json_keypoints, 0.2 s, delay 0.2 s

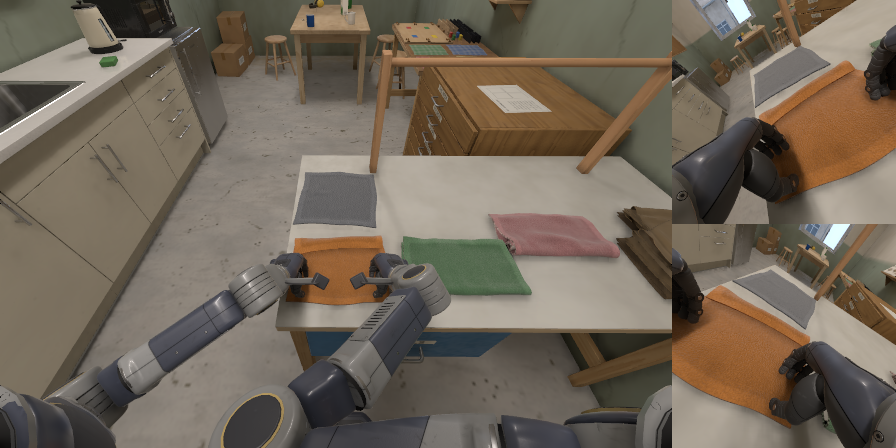R 446 -98 822, 4 15 -99, 100 0 4, 38, tips 15 20 124, 21 73 125, 4 73 126, -13 74 122, -28 75 110. L 447 86 822, 5 -16 -99, -100 0 -5, 38, tips 15 -20 124, 21 -73 125, 4 -74 125, -13 -74 122, -28 -76 109. Base. Head 0 48. Camera 112 1 1419, 67 0 -74, 0 -100 0
{"right": {"points": [441.2, -116.9, 940.4, 417.1, -98.3, 820.7, 475.1, -98.4, 823.1], "thumb": [14.9, 20.4, 124.3], "index": [20.8, 73.4, 125.2], "middle": [3.8, 73.5, 125.5], "ring": [-12.6, 73.9, 121.6], "little": [-27.7, 75.3, 109.5]}, "left": {"points": [441.3, 105.0, 940.4, 417.9, 85.8, 820.7, 475.8, 85.7, 823.5], "thumb": [15.3, -20.5, 123.8], "index": [21.1, -73.3, 125.3], "middle": [4.0, -73.7, 124.8], "ring": [-12.6, -73.8, 122.0], "little": [-27.7, -75.6, 109.3]}, "base": [0.0, 0.0, 0.000], "head": [0.000, 0.838]}

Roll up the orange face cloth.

{"right": {"points": [441.4, -116.2, 938.2, 417.7, -97.8, 818.5, 475.3, -97.9, 820.9], "thumb": [15.1, 20.3, 124.3], "index": [20.7, 72.8, 125.2], "middle": [3.8, 73.8, 125.5], "ring": [-12.6, 74.0, 121.5], "little": [-27.7, 74.7, 109.5]}, "left": {"points": [440.8, 104.4, 938.3, 417.6, 85.2, 818.6, 475.5, 85.1, 821.4], "thumb": [15.4, -20.4, 123.8], "index": [21.0, -73.6, 125.3], "ring": [-12.5, -73.0, 121.9], "little": [-27.8, -75.7, 109.3]}, "base": [0.0, -0.1, 0.000], "head": [0.001, 0.838]}
